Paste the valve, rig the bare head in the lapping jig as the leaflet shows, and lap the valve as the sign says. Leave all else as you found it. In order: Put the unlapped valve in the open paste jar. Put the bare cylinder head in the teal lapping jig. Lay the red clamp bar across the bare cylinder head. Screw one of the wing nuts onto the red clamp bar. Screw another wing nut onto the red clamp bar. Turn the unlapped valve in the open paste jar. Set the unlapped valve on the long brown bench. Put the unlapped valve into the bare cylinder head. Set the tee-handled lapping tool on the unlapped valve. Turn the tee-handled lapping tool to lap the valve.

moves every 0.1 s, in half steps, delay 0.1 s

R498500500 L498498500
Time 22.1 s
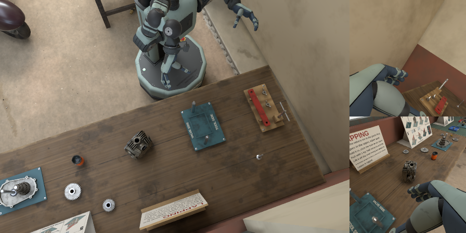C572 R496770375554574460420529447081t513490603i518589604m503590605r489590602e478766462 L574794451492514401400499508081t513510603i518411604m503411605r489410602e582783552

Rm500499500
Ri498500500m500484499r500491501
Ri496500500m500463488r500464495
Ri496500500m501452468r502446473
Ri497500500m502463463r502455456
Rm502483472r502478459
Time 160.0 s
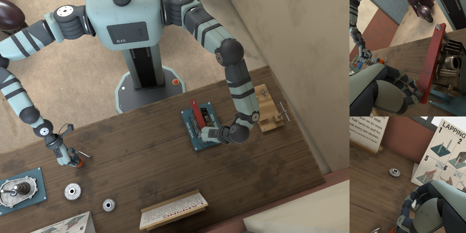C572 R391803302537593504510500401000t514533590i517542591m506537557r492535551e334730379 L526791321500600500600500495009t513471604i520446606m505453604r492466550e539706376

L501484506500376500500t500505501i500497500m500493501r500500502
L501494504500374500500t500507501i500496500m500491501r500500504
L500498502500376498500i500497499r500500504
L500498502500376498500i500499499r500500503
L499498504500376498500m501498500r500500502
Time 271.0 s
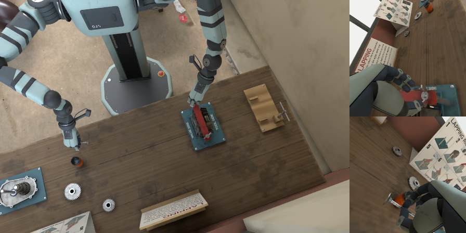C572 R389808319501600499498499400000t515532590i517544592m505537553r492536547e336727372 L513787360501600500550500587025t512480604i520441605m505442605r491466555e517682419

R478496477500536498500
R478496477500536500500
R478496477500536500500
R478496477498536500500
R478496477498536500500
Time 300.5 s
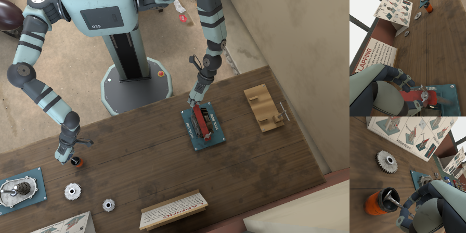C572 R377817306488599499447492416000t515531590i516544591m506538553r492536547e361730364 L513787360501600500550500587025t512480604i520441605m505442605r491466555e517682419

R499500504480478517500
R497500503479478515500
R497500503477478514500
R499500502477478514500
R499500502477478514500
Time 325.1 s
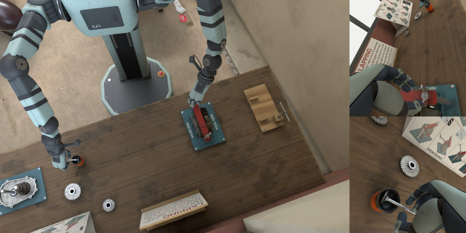C572 R377817304506595530478531407008t515524591i515554592m506536562r492533555e360719366 L513787360501600500550500587025t512480604i520441605m505442605r491466555e517682419

R501498504514504497500
hold
hold
hold
R498502500500492500500
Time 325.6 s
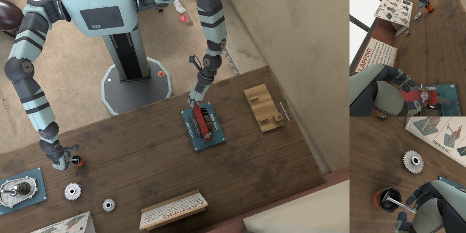C572 R377817305508592539476540411008t515524591i515554592m506536562r492533555e363723365 L513787360501600500550500587025t512480604i520441605m505442605r491466555e517682419

R500504498500484500500
R500504498500478500500
R500502500500480498500
R499502502500486498500
R499500502
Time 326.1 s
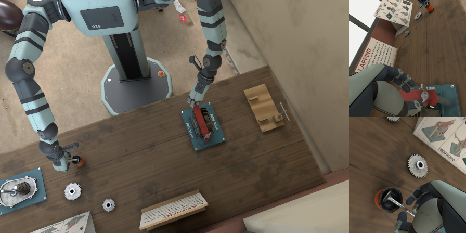C572 R377818304503592540489540409008t515524591i515554592m506536562r492533555e363723365 L513787360501600500550500587025t512480604i520441605m505442605r491466555e517682419

hold
Rt500501500i500498500
Rt500504500i500495500
hold
Rt500504500i501495500
Ri501495500
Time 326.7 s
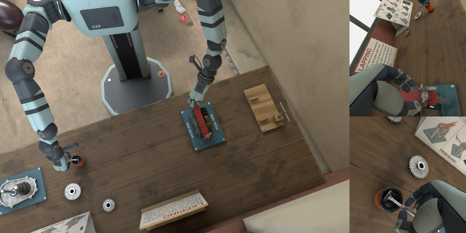C572 R377818304503592540491540409004t515527591i515551592m506536562r492533555e363724365 L513787360501600500550500587025t512480604i520441605m505442605r491466555e517682419

Ri501495500
Rt500502500i501495500
Rt500503500i500496500
Rt500500499i500499499
Rt500502498i500498498m500500499r500500499
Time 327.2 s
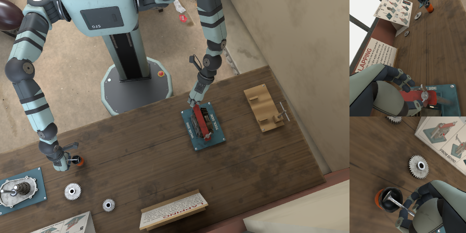C572 R377818304503592540491540409000t515530591i516545592m506536562r492533555e363724365 L513787360501600500550500587025t512480604i520441605m505442605r491466555e517682419

Rt501504497i501496497m500500497r500500497
hold
Ri501496498m500500497
Rt500504498m500500497r500500498
Rr500500498
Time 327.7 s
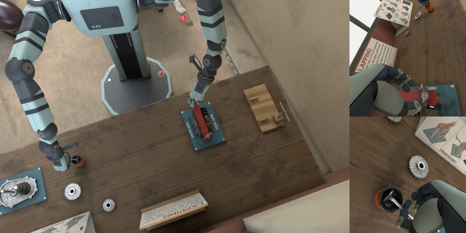C572 R377818304503592540491540409000t515530590i516544591m506536559r492533553e363724365 L513787360501600500550500587025t512480604i520441605m505442605r491466555e517682419

Ri500496498m500500497r500500498
R499498502500500502500
R499494502500500510500m500500497r500500498
R500492502498500517500
R502492501497500513500
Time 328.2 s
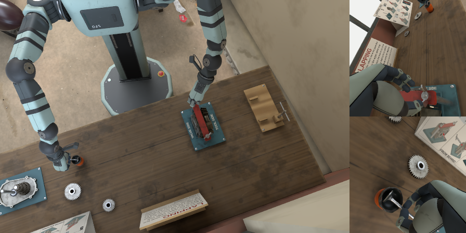C572 R377818304500592540490540409000t515530590i516544591m506536555r492533550e364723365 L513787360501600500550500587025t512480604i520441605m505442605r491466555e517682419

R500496502499500506500m500501499r500501498
hold
hold
R497498503486494503500
R499496504473490507500m500501499r500501499
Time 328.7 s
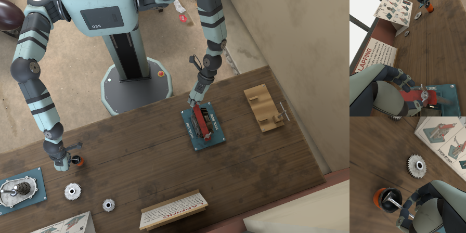C572 R377817304495592539487538409000t515530590i516543591m506537553r492534548e368723364 L513787360501600500550500587025t512480604i520441605m505442605r491466555e517682419

R500494508467486506500e469474508
R498496509467486502500e465480509
R498498507467486500500
R497498503467486500500
R499498502467484500500
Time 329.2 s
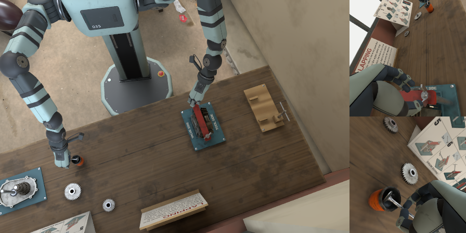C572 R377816304488599509498509400000t515530590i516543591m506538552r492535547e359716367 L513787360501600500550500587025t512480604i520441605m505442605r491466555e517682419

R499498504467484500500
R498498507467486500500
R497498505469486499500
R497500505469484499500
R497500505467484500500
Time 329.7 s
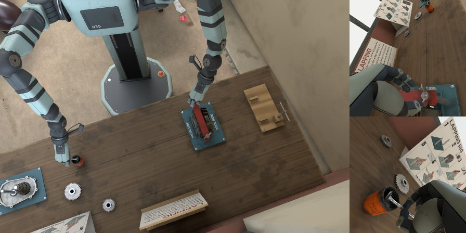C572 R377816303488598482510483402000t515530590i516543591m506538552r492535547e355715368 L513787360501600500550500587025t512480604i520441605m505442605r491466555e517682419

R499500504467484500500
R499500504467484500500
R499500504467484500500
R497500505467484502500
R497500505467484502500
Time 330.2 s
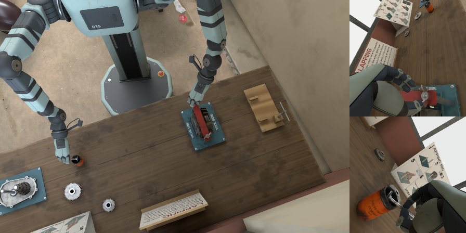C572 R377816303493588454524456413000t515531590i516543591m506538552r492535547e354719367 L513787360501600500550500587025t512480604i520441605m505442605r491466555e517682419

R499500504467484500500
R501500504467484500500
R501500504467484500500
R499500504467484500500e563588495
R499502504469484499500
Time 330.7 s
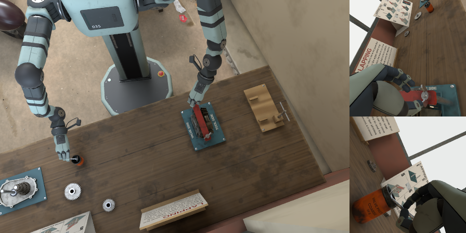C572 R376815303499571430535435433000t515530590i516543591m506538552r492535547e369733363 L513787360501600500550500587025t512480604i520441605m505442605r491466555e517682419

R501502504469484499500
R503500505469484499500e548586519
R505500505479488499500
hold
hold
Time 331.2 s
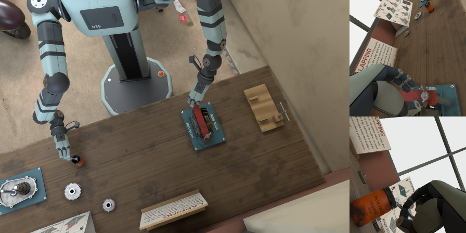C572 R377815302509551415543421457000t515530590i516543591m506538552r492535547e382754367 L513787360501600500550500587025t512480604i520441605m505442605r491466555e517682419

hold
R496498501512508499500
R496496501525514500500t500504499i501495497r500501500
R498494500529516499500
R499496502531516499500
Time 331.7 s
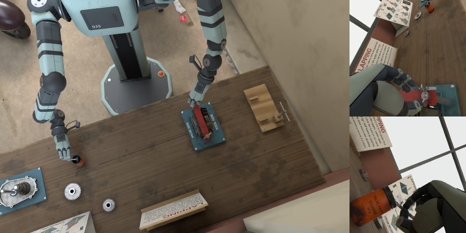C572 R376815302505558419540424448000t515530590i516543591m506538552r492536547e379747365 L513787360501600500550500587025t512480604i520441605m505442605r491466555e517682419

R500496500532516496500
R500496500532516496500
R500498500531516499500
R500498500531516499500
R498498500533516498500
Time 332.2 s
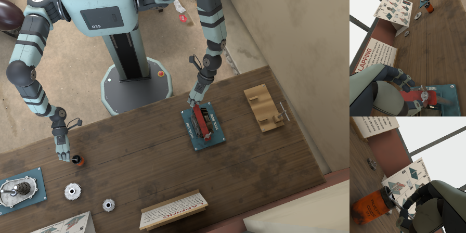C572 R377815302496578437529441425000t515530591i516543591m506538552r492536547e360727365 L513787360501600500550500587025t512480604i520441605m505442605r491466555e517682419

R498498500533516498500
R498498500533516498500
R498498500533516498500
R496498499531518499500
R496498499531518499500
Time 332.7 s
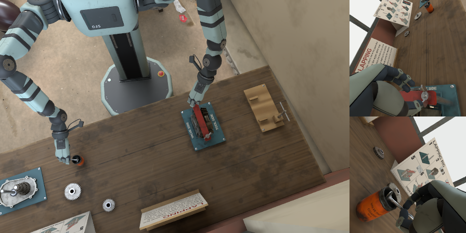C572 R377816303491592463516464408000t515530591i516543591m506538552r492536547e347720368 L513787360501600500550500587025t512480604i520441605m505442605r491466555e517682419

R498500500531516499500
R498500500533516498500
R498500500533516498500
R499498502529514499500 L499496502
R497490503518508500500 L499486502
